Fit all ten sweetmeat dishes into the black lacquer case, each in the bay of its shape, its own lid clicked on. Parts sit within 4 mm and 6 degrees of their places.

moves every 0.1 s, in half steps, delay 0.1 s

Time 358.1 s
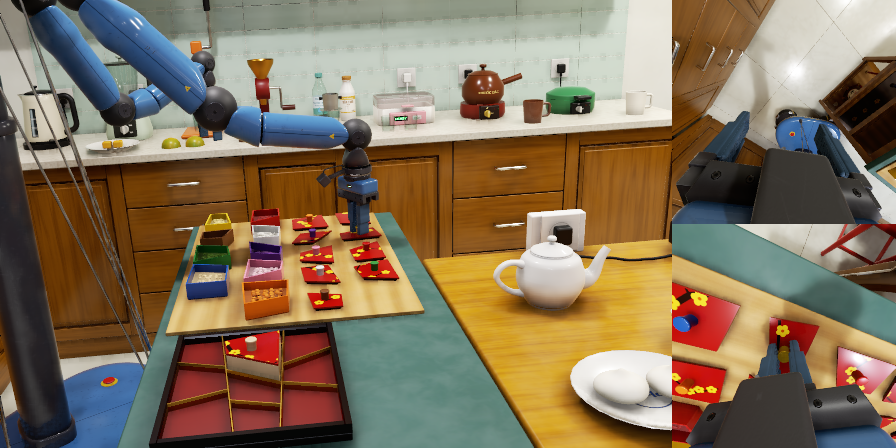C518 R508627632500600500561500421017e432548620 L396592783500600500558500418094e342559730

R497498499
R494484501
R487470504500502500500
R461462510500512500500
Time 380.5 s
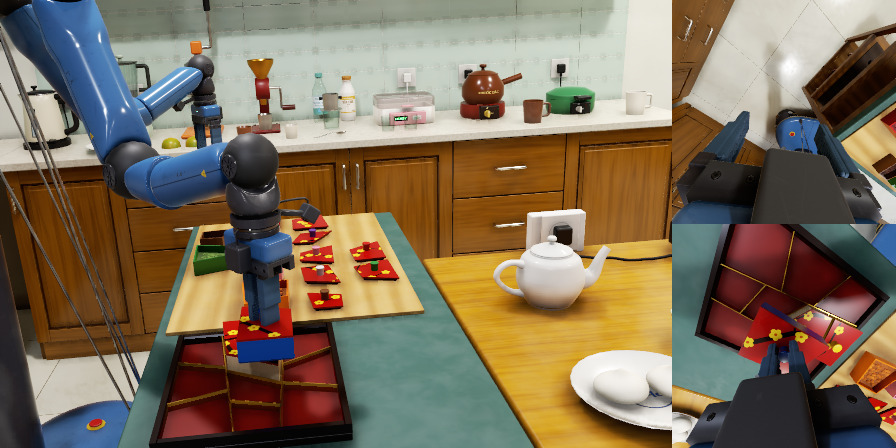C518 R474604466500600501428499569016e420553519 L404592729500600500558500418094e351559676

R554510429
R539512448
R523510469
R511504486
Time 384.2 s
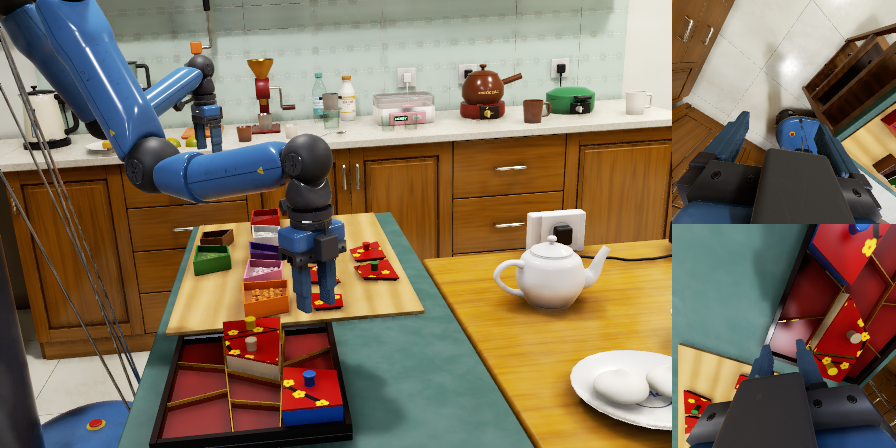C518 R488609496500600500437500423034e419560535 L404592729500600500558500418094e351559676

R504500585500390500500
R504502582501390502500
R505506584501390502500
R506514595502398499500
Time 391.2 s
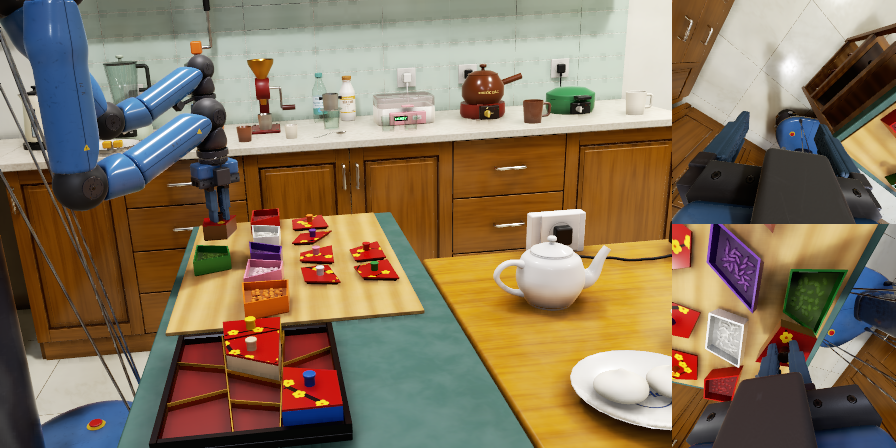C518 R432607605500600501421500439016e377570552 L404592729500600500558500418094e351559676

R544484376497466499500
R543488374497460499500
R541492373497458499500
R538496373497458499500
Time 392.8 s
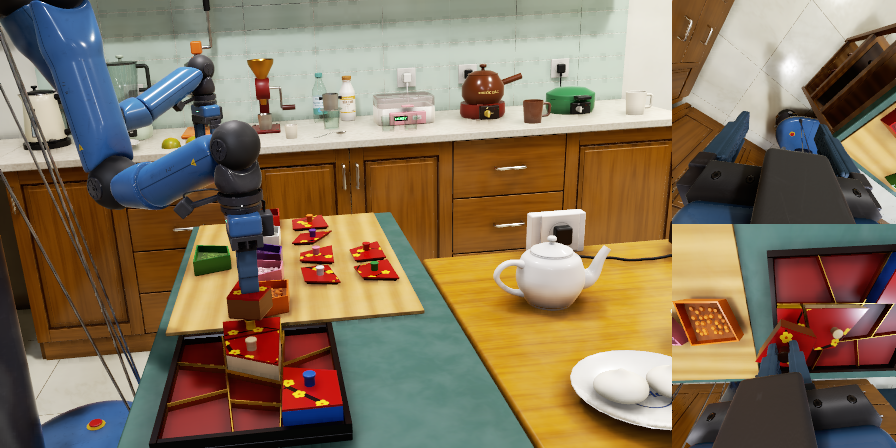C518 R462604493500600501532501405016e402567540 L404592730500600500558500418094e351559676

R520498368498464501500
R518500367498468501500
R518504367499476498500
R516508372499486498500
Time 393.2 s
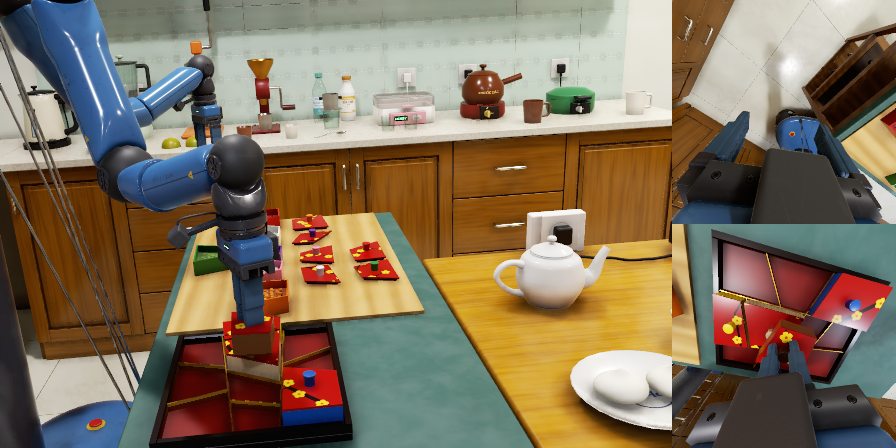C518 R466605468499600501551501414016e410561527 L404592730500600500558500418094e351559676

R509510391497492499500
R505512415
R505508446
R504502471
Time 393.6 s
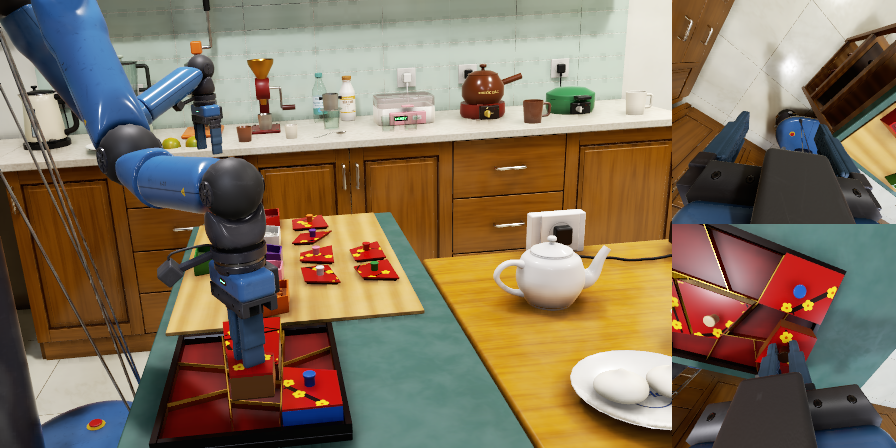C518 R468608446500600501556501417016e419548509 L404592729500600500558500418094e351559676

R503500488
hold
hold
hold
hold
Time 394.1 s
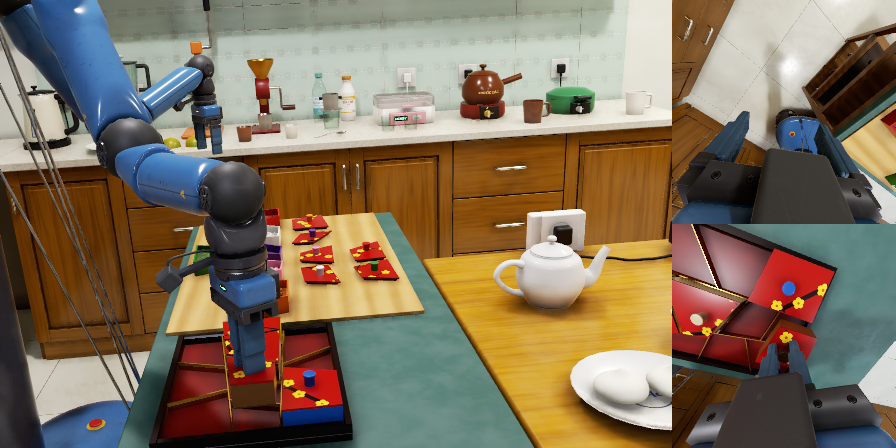C518 R468608444500600500556500417016e419546507 L404592730500600500558500418094e351559676

R500518500
R500536500
R500540500
R500536500
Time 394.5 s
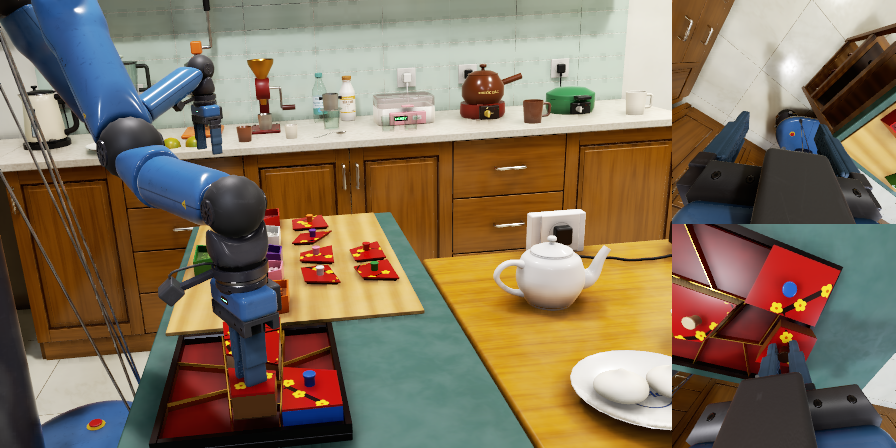C518 R468614444500600500556500417016e420546507 L404592730500600500558500418094e351559676

R500530500
R498522501
R498512501
hold
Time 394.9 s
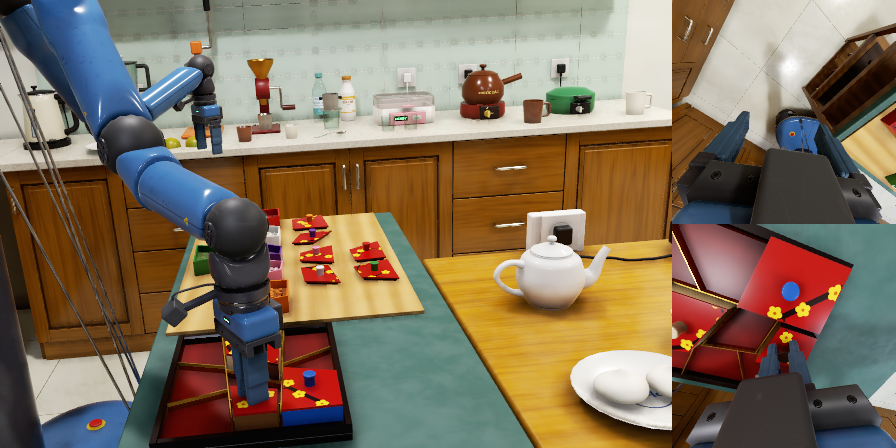C518 R468619444500600500556500417016e420545506 L404592730500600500558500418094e351559676

hold
hold
R498502501500502500517
R498500501
hold
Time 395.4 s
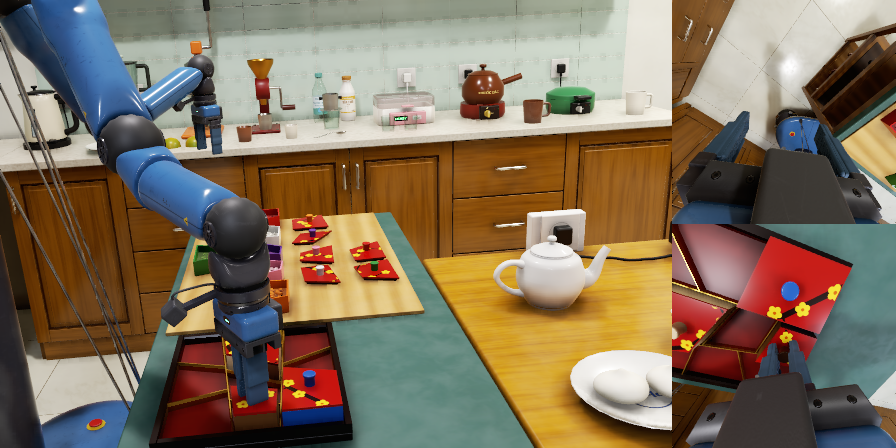C518 R468619444500600500555500416017e420545506 L404592729500600500558500418094e351559676

R500498500
R500496500
R500490500
R499474503
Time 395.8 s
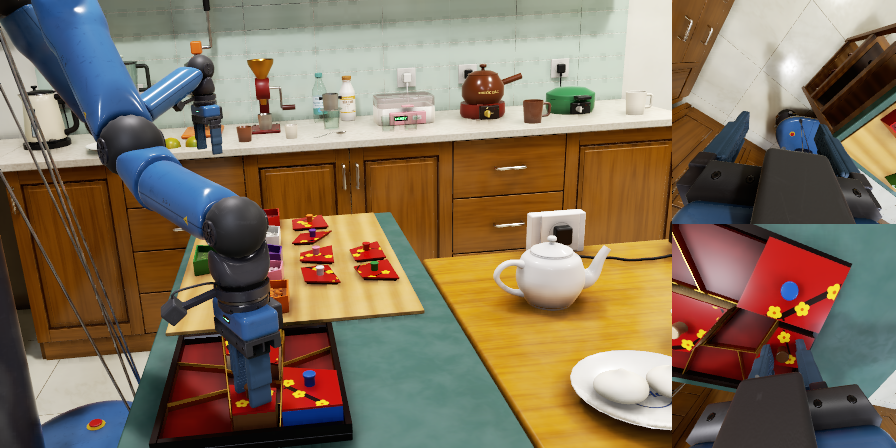C518 R468618444500600500555500416033e420545506 L404592730500600500558500418094e351559676

R500460509
R501466530
R504482558
R505494593
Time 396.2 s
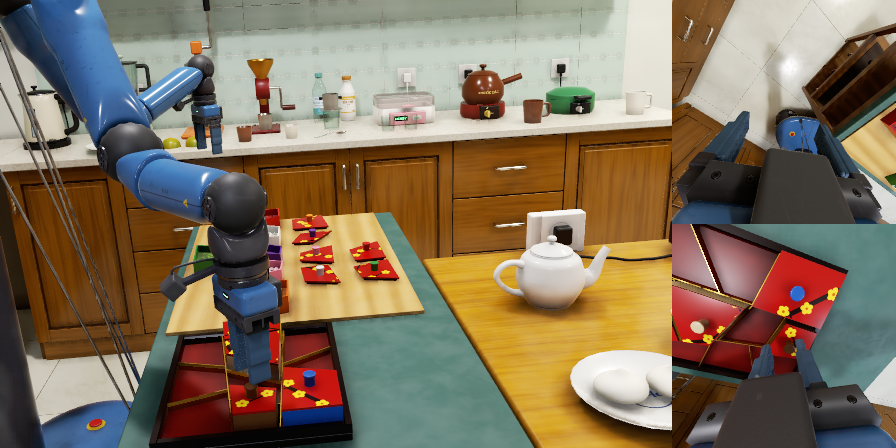C518 R468612451500600500555500416033e417551513 L404592729500600500558500418094e351559676

R506498617501498502500
R506500626
R507500628502498499500
R507502630502496499500
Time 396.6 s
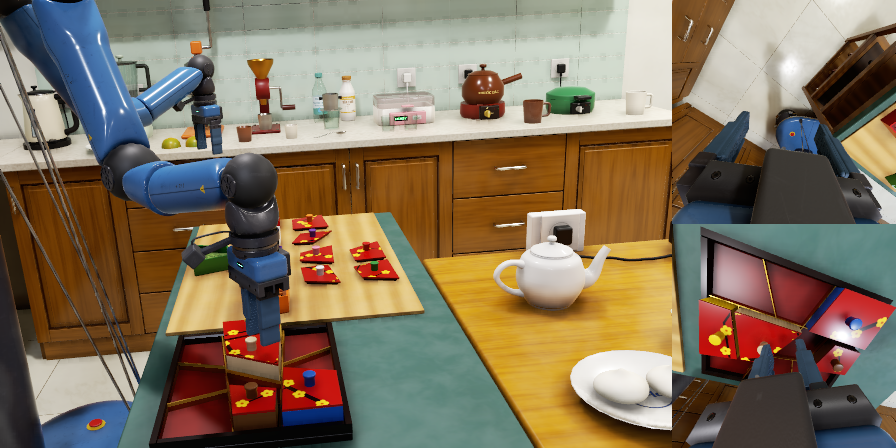C518 R469611478500600500556500417033e410562531 L404592730500600500558500418094e351559676

R507502630
R507502630
R507500630500496500500
R507500630
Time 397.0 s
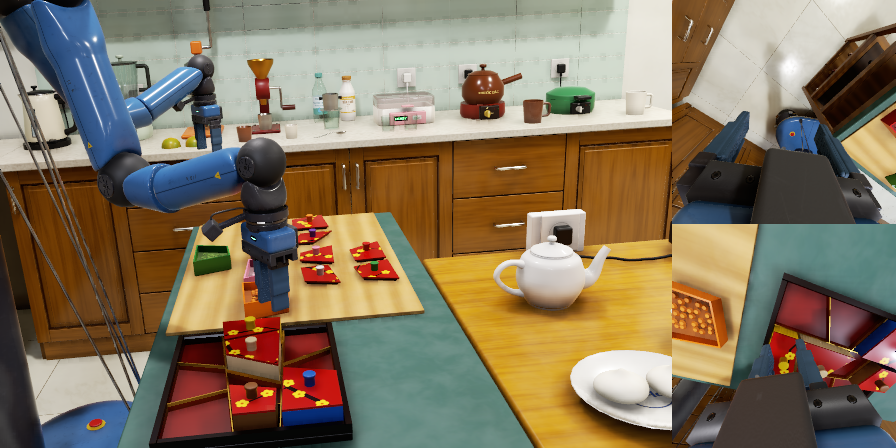C518 R471611506500600499558499419033e402567545 L404592730500600500558500418094e351559676

R507500628503496501500
R507502628
R507502630502498499500
R507500630502496499500
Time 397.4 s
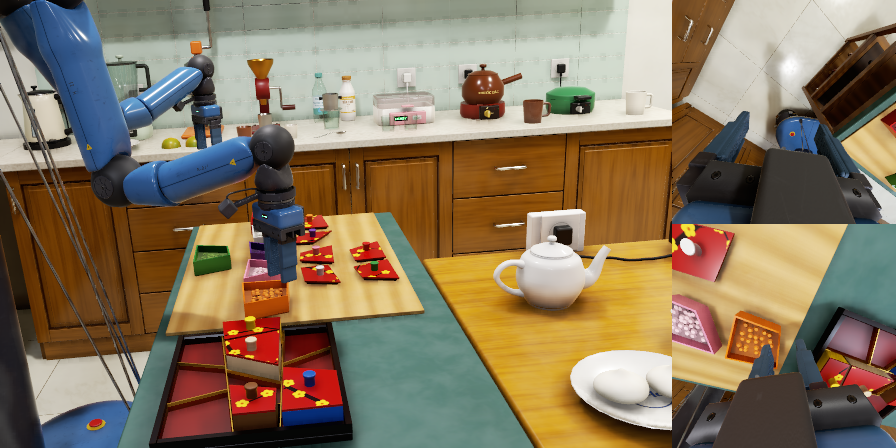C518 R472611534500600499560500420033e396569553 L404592730500600500558500418094e351559676

R507500630
R507500630503498501500
R509500629503496501500
R510500631502496499500
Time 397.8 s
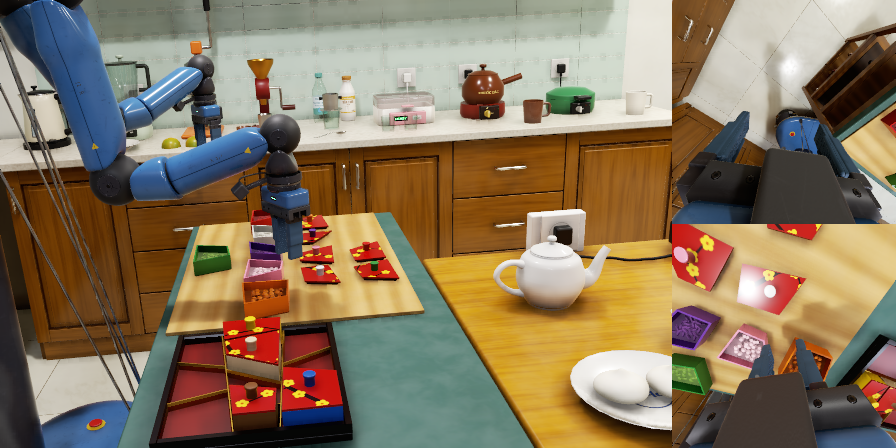C518 R473611563500600500562500421033e396569557 L404592730500600500558500418094e351559676

R508500632502496499500
R507500630
R508500632502498499500
R508500632502496499500
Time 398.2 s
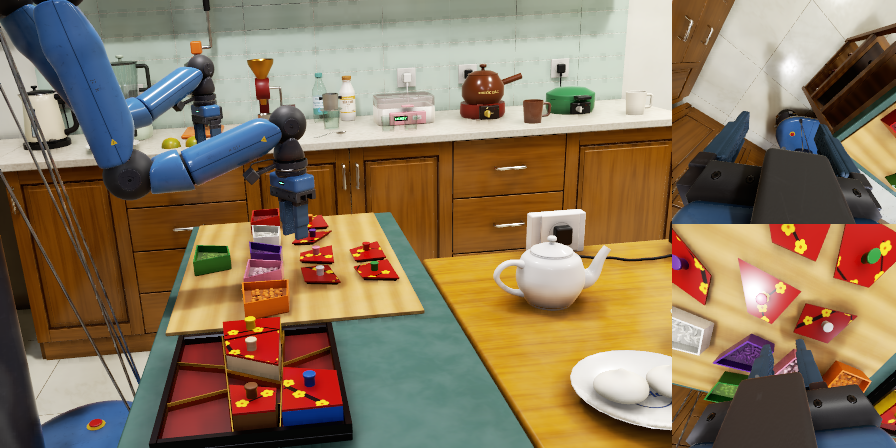C518 R474611587500600500563500423033e399569562 L404592730500600500558500418094e351559676

R508500632
R508500632503498501500
R508500632501496502500
R508500632
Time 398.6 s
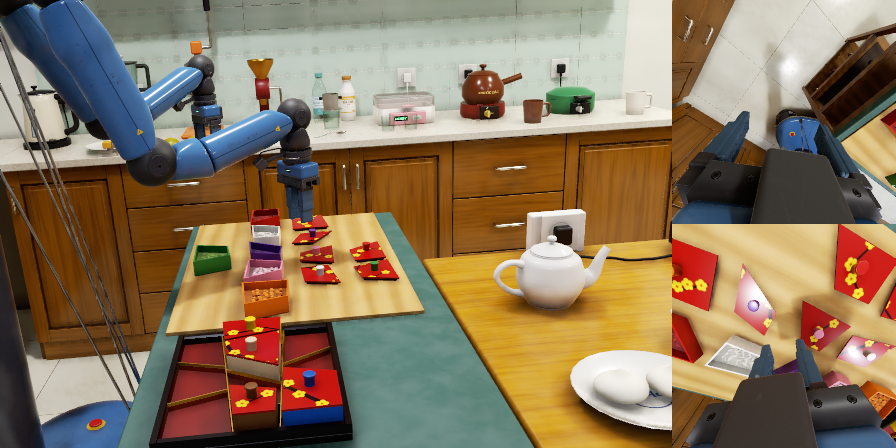C518 R476611619499600499566500425033e410564576 L404592730500600500558500418094e351559676

R508502632502498499500
R507510630
R507518624
R506520604
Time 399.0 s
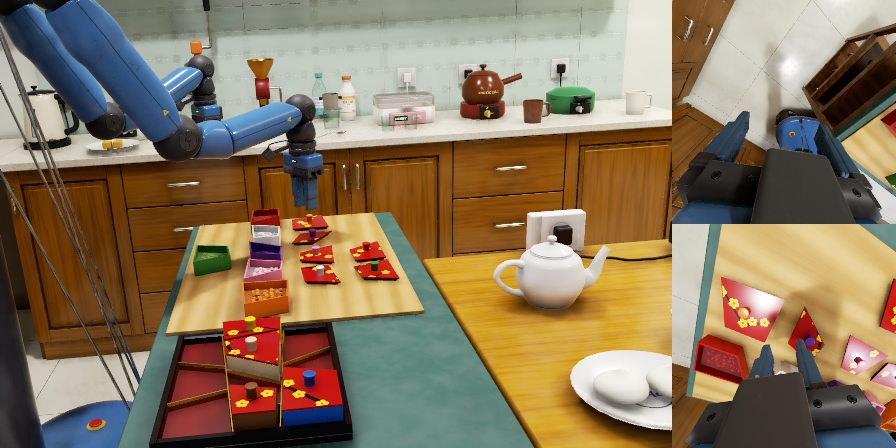C518 R477614647500600499566500425033e419554592 L404592730500600500558500418094e351559676

R504520578
R502514550
R501508529
hold
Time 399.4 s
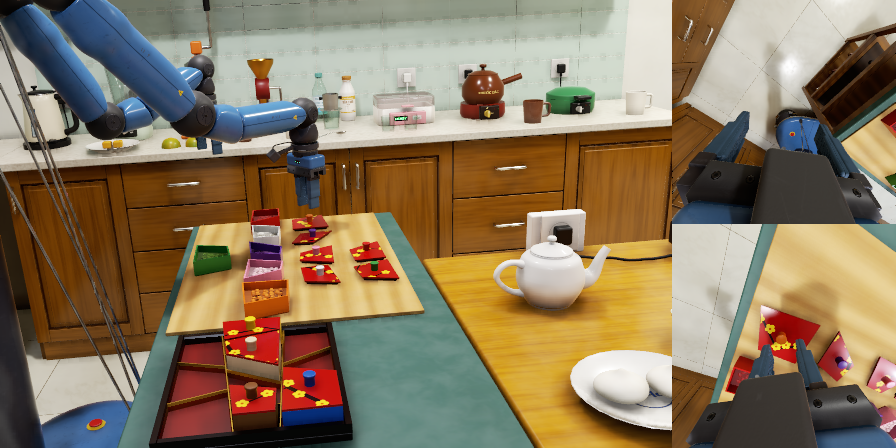C518 R478617659500600500566500425033e424546602 L404592730500600500558500418094e351559676

hold
R500500500
hold
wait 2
R500520500
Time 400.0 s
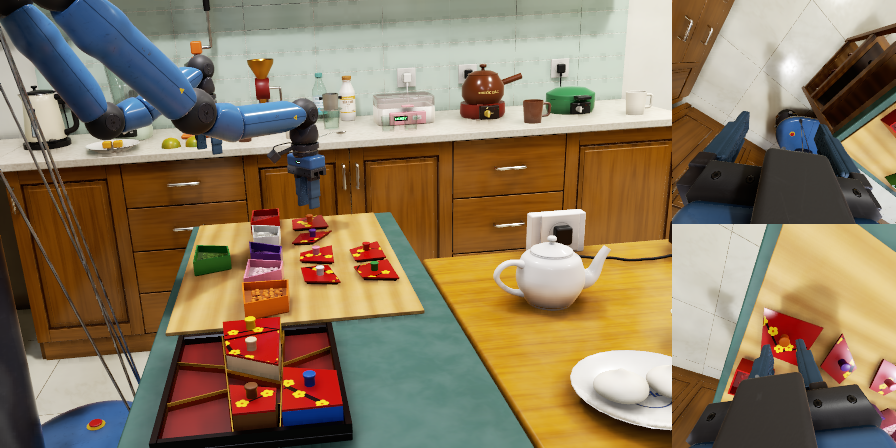C518 R478617660500600500566500425033e424546602 L404592730500600500558500418094e351559676

R500540500
R500544500
R500536500500500500466
R500520500
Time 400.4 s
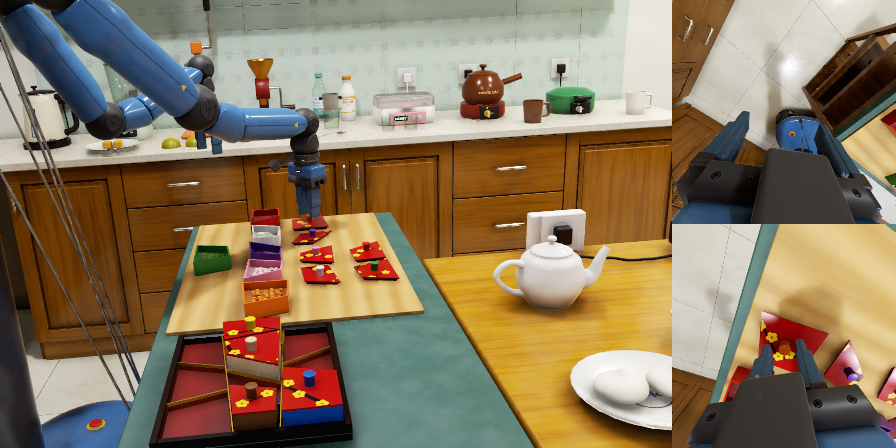C518 R478625660500600500566500425033e426543604 L404592730500600500558500418094e351559676

hold
hold
hold
hold
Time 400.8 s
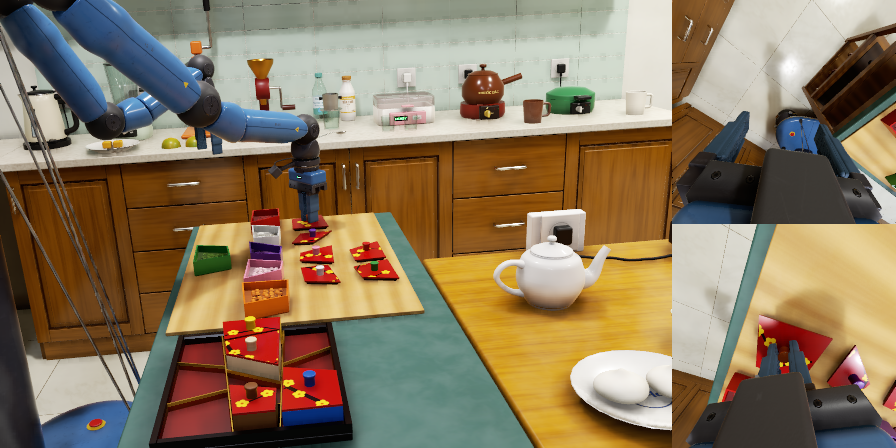C518 R478627660500600500566500425016e426542604 L404592730500600500558500418094e351559676

R500496500
R501482497
R498468487
R494460461500510500500
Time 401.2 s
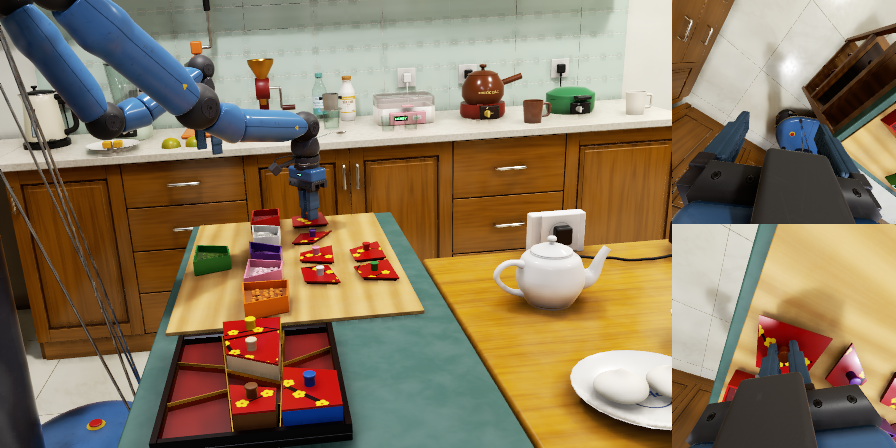C518 R478623659500600500566500425016e425545602 L404592730500600500558500418094e351559676

R490456434500522500500
R487462409500546500500
R484474390500574500500
R485486383498596501500
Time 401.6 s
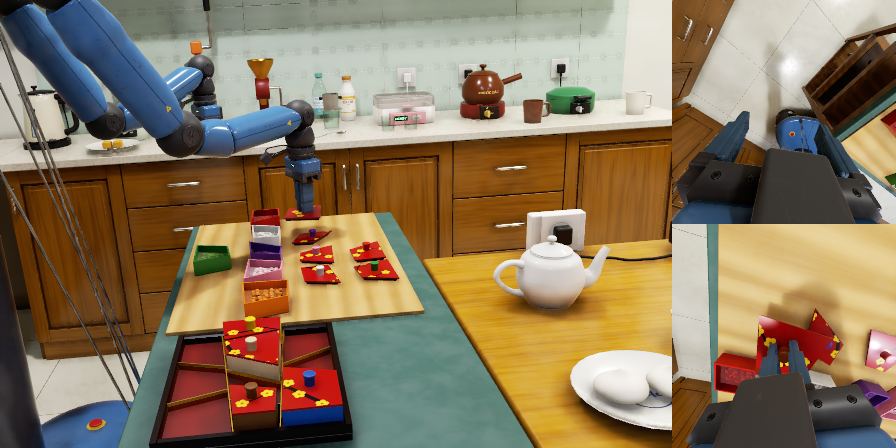C518 R476616643500600501544501410016e418555591 L404592730500600500558500418094e351559676

R485492383499606503500
R484498385498610501500
R483500386498610501500
R484500385500610500500
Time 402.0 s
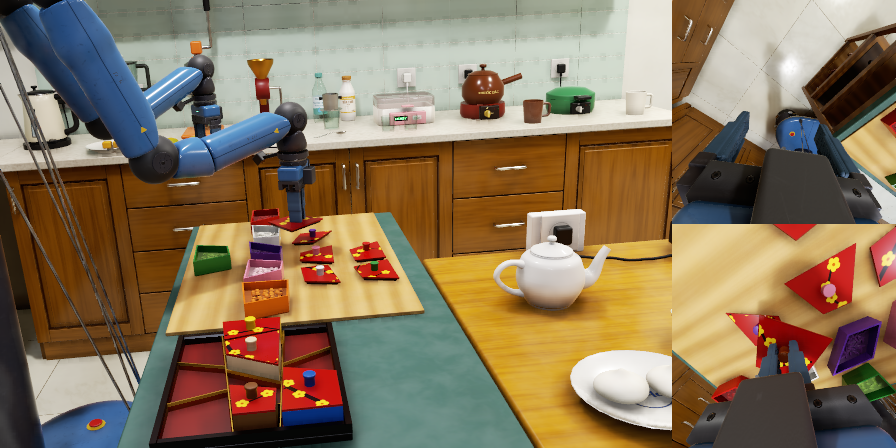C518 R472614615500600500457500410016e405566572 L404592730500600500558500418094e351559676

R484502385500608500500
R484502385498608501500
R485500387498608501500
R485500387498610501500
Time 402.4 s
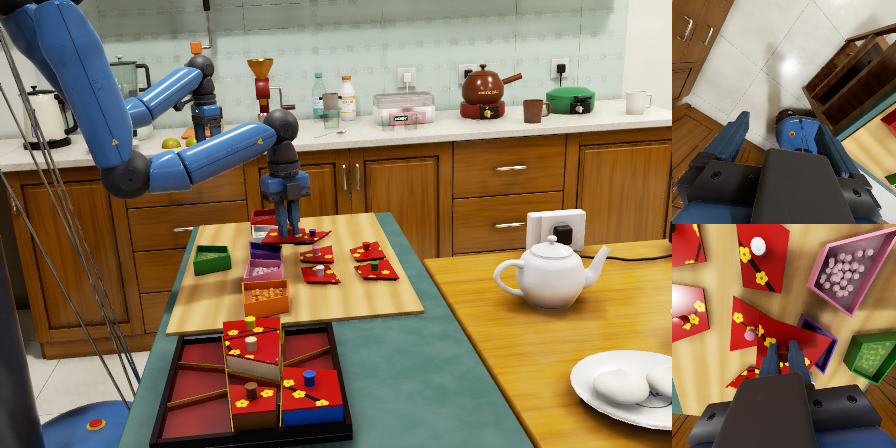C518 R469614590500600501404500471016e395569561 L404592729500600500558500418094e351559676

R485500387498610501500
R484500385498608501500
R483500384498604501500
R483502379498588501500
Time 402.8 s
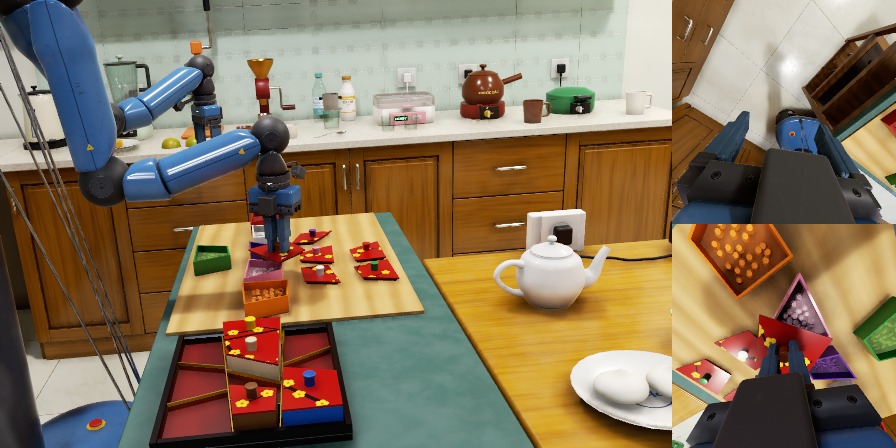C518 R466614568500600501409499543016e389570557 L404592730500600500558500418094e351559676

R484502376498566501500
R486500389497540499500
R488500412497516499500
R493500439
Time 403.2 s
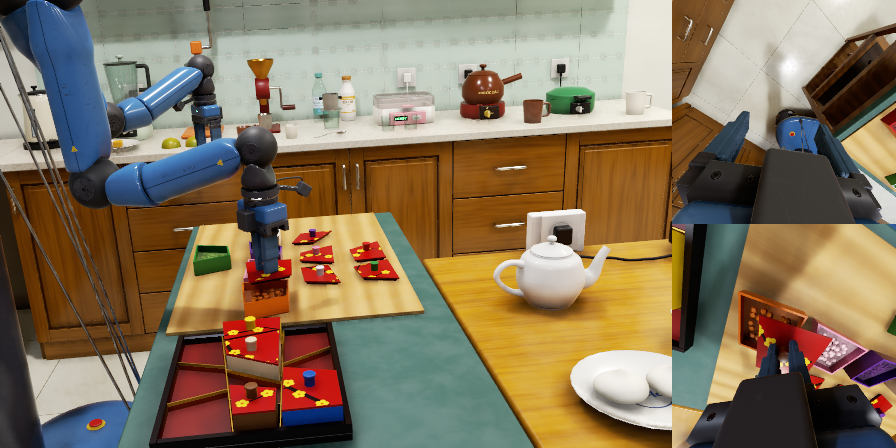C518 R462614541500600501436500577016e385570555 L404592729500600500558500418094e351559676

R496500464
R498500483
hold
hold
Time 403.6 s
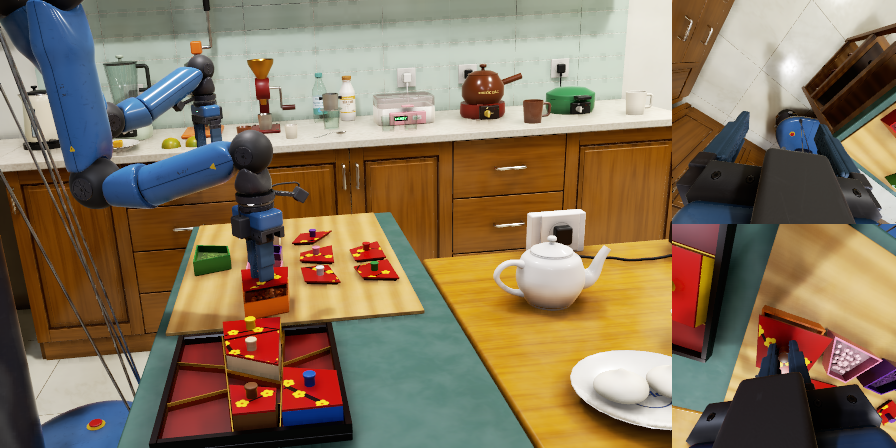C518 R462614536500600500436500577016e386570555 L404592730500600500558500418094e351559676

hold
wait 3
R499514498
R499528498
R499530498
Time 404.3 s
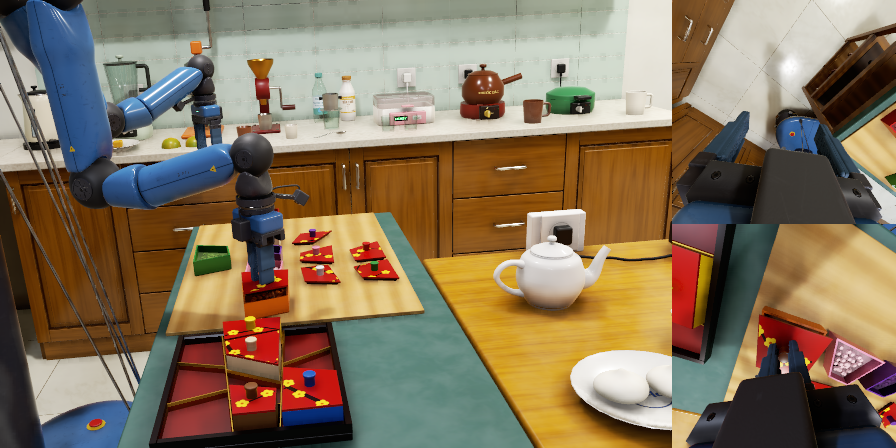C518 R462617536500600500436500577016e385570555 L404592730500600500558500418094e351559676

R497526499
R498524501
R498528501
R498528501
